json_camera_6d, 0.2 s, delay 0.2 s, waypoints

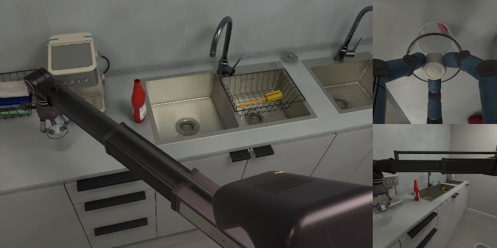R -509 15 1306, -6 65 76, 48 -65 59, 25, tips 0 -21 146, 17 10 146, -18 10 146. Camera 1140, 5 -65 -76
{"arm": {"position": [-0.509, 0.015, 1.306], "rotation": [-0.876, -0.400, 0.270, 0.478, -0.648, 0.593], "gripper": 0.025, "thumb": [0.000, -0.021, 0.146], "index": [0.017, 0.010, 0.146], "middle": [-0.018, 0.010, 0.146]}}

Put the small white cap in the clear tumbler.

{"arm": {"position": [-0.509, 0.022, 1.315], "rotation": [-0.876, -0.400, 0.270, 0.478, -0.648, 0.593], "gripper": 0.010, "thumb": [0.000, -0.009, 0.141], "index": [0.004, 0.001, 0.139], "middle": [-0.006, 0.002, 0.139]}}
